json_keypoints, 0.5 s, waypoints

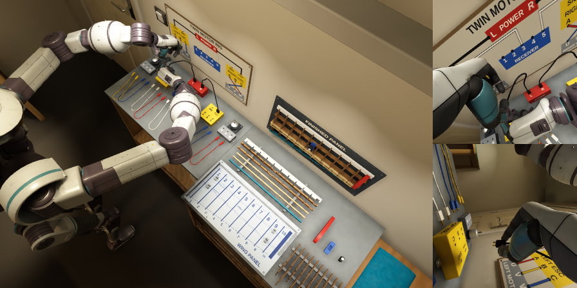R 867 142 132, 63 65 -43, -44 75 49, 4, tips 22 40 153, 24 72 155, 9 56 79. L 863 77 263, 0 0 -100, -100 0 0, 7, tips 24 -38 133, 27 -78 135, 8 -54 93. Base. Camera 286 -821 1421, 30 31 -90, 70 -71 -1
{"right": {"points": [791.7, 64.6, 182.9, 872.6, 133.4, 125.7, 862.1, 151.3, 137.3], "thumb": [21.5, 39.8, 153.0], "index": [24.1, 72.1, 154.9], "middle": [8.6, 55.8, 78.5]}, "left": {"points": [863.1, 77.3, 382.7, 849.5, 76.7, 262.7, 876.8, 76.8, 262.7], "thumb": [24.1, -38.4, 133.1], "index": [26.5, -77.8, 135.1], "middle": [8.4, -54.4, 93.2]}, "base": [0.0, 0.0, 0.000]}

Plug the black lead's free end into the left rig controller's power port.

{"right": {"points": [768.7, 116.9, 181.1, 858.5, 153.9, 109.9, 854.2, 172.1, 116.8], "thumb": [22.5, 50.6, 150.0], "index": [25.9, 63.3, 152.3], "middle": [8.6, 55.8, 78.4]}, "left": {"points": [809.5, 139.6, 424.3, 796.1, 142.3, 304.3, 822.7, 135.7, 304.3], "thumb": [24.1, -38.5, 133.1], "index": [26.6, -78.4, 135.4], "middle": [8.9, -55.0, 92.8]}, "base": [0.0, -0.1, 0.000]}
